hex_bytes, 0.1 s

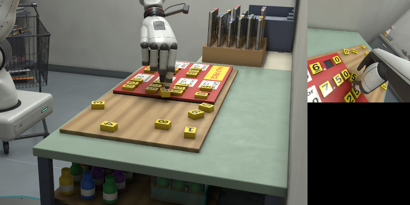R 44 383 1335, 1 100 -3, 17 -3 -98, 26, tips 21 34 177, 22 99 178, 9 62 106, -14 57 94, -30 55 85. Base. Camera 1319, 1 33 95, 100 -2 0

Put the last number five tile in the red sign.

8027FE81A800800800CFC800800800800800800800800800800800800800800800800800800
